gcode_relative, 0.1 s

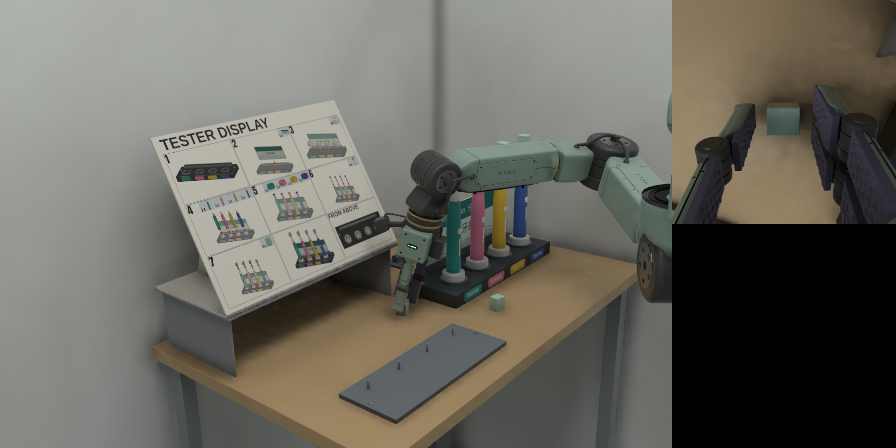R 684 77 885, 23 9 -97, 37 -93 0, 39. Base. Camera -83 1053 1442, 66 -69 -31, -73 -68 -4

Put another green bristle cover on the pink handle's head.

G91 G1 X-0.1 Y-1.0 Z-2.0
